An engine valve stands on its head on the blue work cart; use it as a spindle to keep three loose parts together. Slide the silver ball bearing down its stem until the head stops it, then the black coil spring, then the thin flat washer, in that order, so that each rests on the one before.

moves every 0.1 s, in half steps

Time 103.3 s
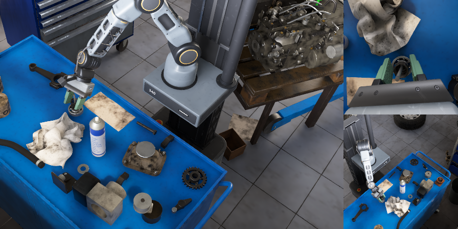C550 R437815509471582450414500550041e502707550

hold
hold
R500484500
R500466497500498500500
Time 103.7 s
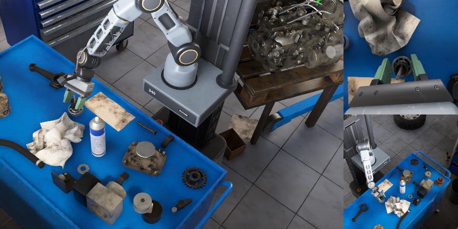C550 R437813509471582450413500550047e503707550

R494438488500494500500
R487422474500486500500
R476422453500476500500
R465436434498468499509
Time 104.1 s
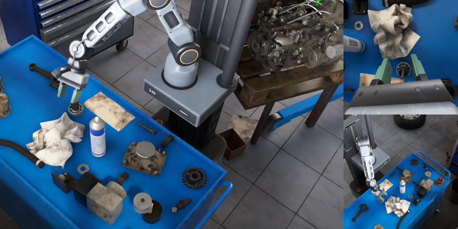C550 R434799504476582448409500541047e508704551

R458458424498464499500
R456470420497464500500
R459480419497464500500
R465486421497462500500
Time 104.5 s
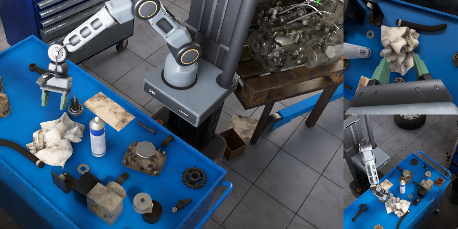C550 R424792486493581442401501513056e499710545

R473490425497462500500
R483494428497464500500
R498498432496464499500
R511504435496464499500
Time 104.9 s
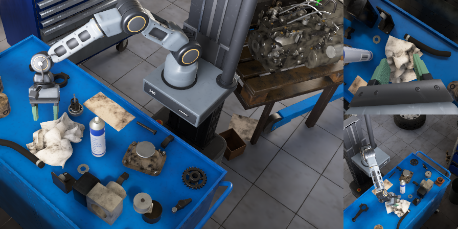C550 R422792471510580441401502486056e490721537

R524508440497464500500
R535512443497464500500
R547516448497464500500
R557522451497464500500
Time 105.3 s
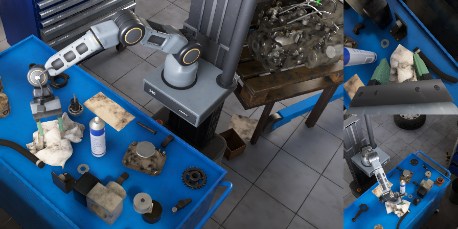C550 R430795459525579445408501460056e487728530

R570526453497464500500
R579528455498464499500
R582530458498462499500
R579532458498462499500
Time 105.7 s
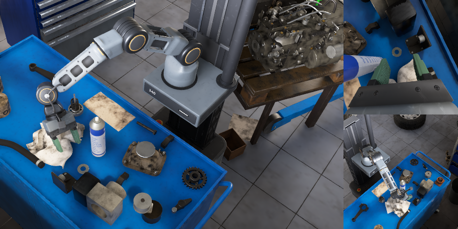C550 R446801450539579452422501437056e489730523

R575536460498466499500
R569542465497470500500
R545544479498480499500
R516538492
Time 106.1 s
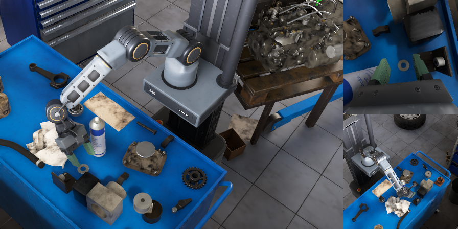C550 R458809444548578460435501424056e492734517

R500524500
hold
R500500500
hold
R500500500
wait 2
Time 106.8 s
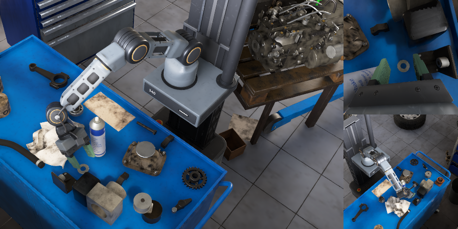C550 R458811444548578459435501424056e491736516

R500516500
R500534500
R500552500
R500556500499500502500
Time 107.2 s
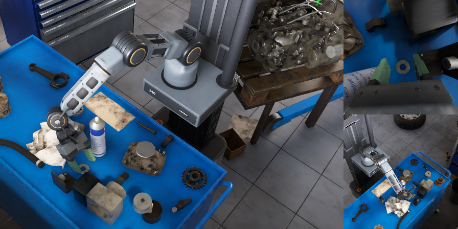C550 R458819444548578459435501424056e490739515

R502548501
R502532501
R500516500
hold
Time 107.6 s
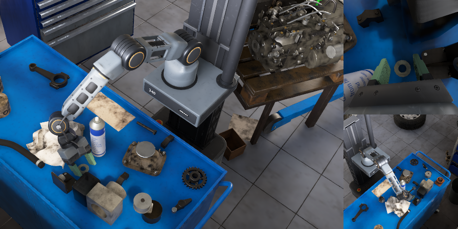C550 R458824444548578459435500424056e489742514

hold
R500504500500500500460
R500504500500500500460
R500504500500500500460
hold
R498502499499500502460
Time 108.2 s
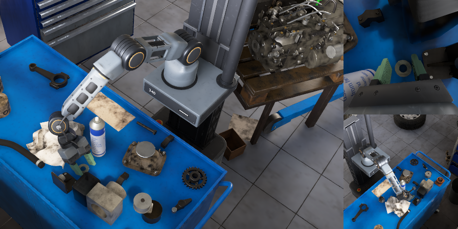C550 R459824444548578460435501424045e489742514

R498502496499500502460
R500502497499500502490
R500502500499500502490
R500502500499500502490
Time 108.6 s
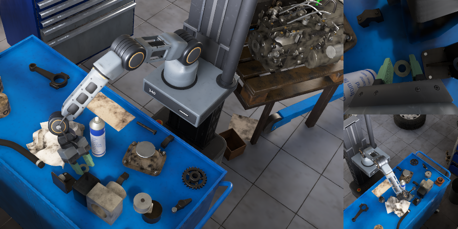C550 R458824444548578459435500424040e489742514

hold
hold
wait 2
R500486500
R497464500500502500500
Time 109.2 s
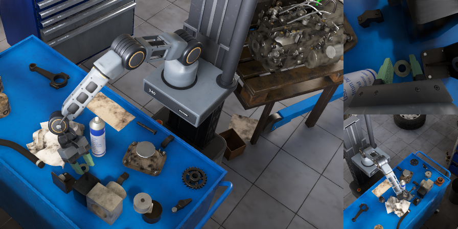C550 R458824444548578459435500424040e489742514

R488434506500506500500
R474416513500512500500
R453414524500520500500
R434422535501526498500
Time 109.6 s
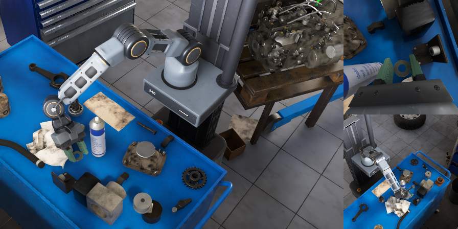C550 R453808447544578455429500430040e490733519

R418436542501530498500
R411448544500534500500
R414458547499536502500
R421462555499538502500
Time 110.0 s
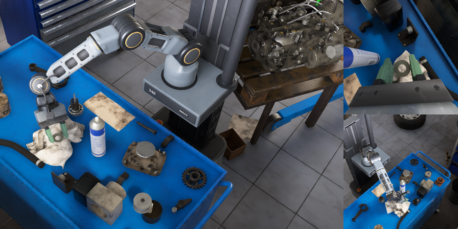C550 R433796457530578445412500452040e487730527

R439468561500536500500
R455476566500538500500
R474484571500538500500
R488488580500538500500
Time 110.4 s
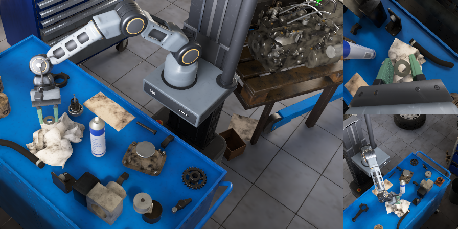C550 R425791472514578438402500478040e489722536

R503494584500536500500
R513498587500536500500
R525502591501538498500
R534506593501538498500
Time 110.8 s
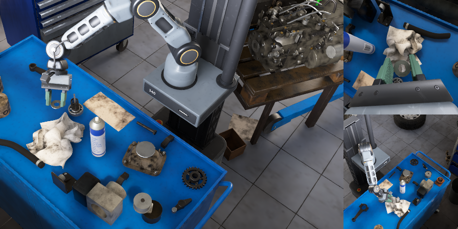C550 R428791490497577437400500506040e498711546

R540508591503536500500
R543510585502532501500
R535510569500524500500
R525508545501516498500
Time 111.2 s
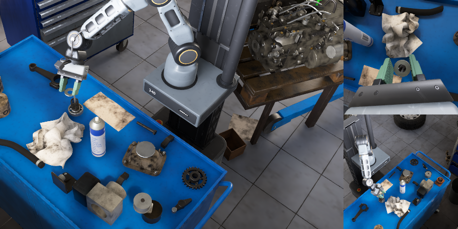C550 R436792507483577439403500526040e510702554

R513506523501508498500
hold
R500500500
hold
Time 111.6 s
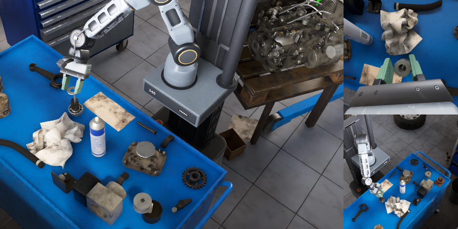C550 R437793508482578440404500528040e512701555

hold
R502512501
R503528502
R503544502
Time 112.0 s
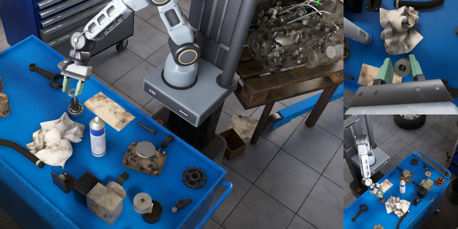C550 R437796509482578440404500528040e510702554

R502552501
R500550503
R499540502
R500530500
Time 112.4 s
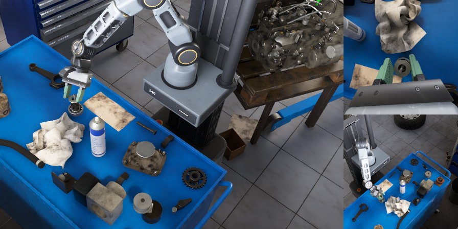C550 R438806509482578440404500528040e505705553

R500520500
R500510500
hold
hold
R500500500
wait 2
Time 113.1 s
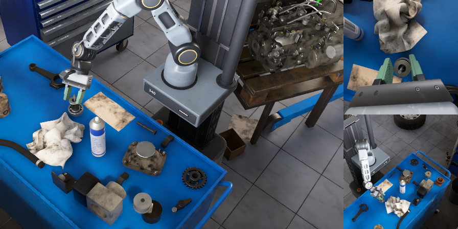C550 R438807509482578440404500528040e503706553

hold
R500500500500500500516
hold
hold
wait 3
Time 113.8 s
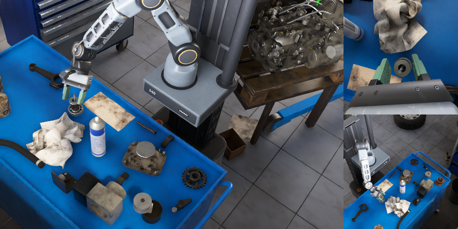C550 R438808509482578440404500528055e503706553

hold
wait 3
R500488500
R502472501
R504450508
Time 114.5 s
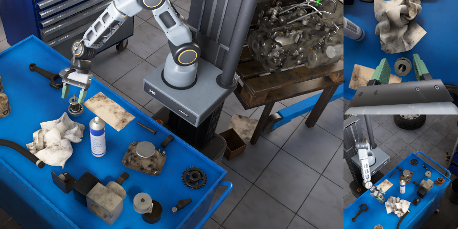C550 R438805509482578440404500528056e505705553

R506432518500500500524
R510422533
R514422547
R516432551
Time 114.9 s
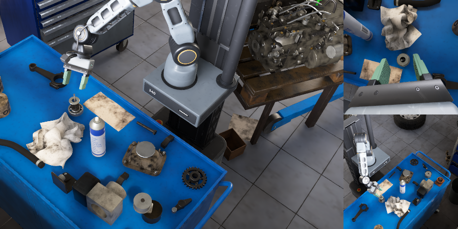C550 R440790515482578440404500528058e516700557

R514440550
R512456540
R509470527
R504486514
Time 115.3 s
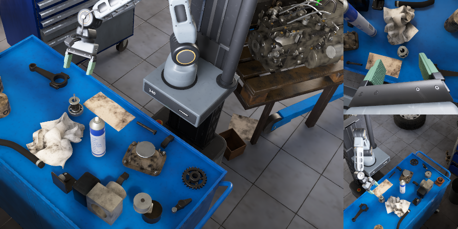C550 R442780524482578440404500528080e524697560

hold
hold
hold
hold
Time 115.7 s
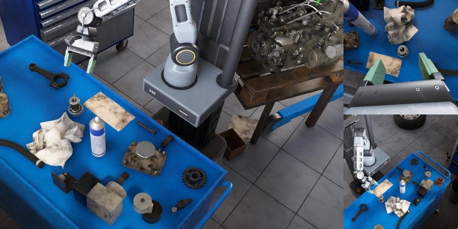C550 R442779525482578440404500528080e525697561

hold
hold
hold
hold
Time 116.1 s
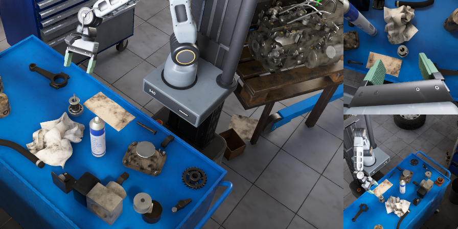C550 R442779524482578440404500528080e525697561

hold
hold
hold
hold
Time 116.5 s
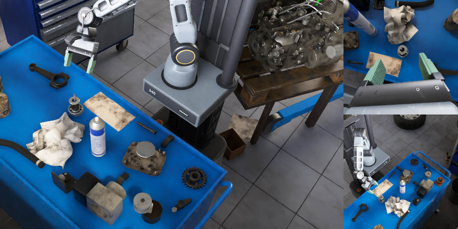C550 R442779524482578440404500528080e525697561

hold
hold
hold
hold
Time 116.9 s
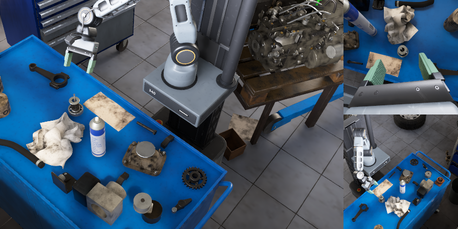C550 R442779524482578440404500528080e525697561

done
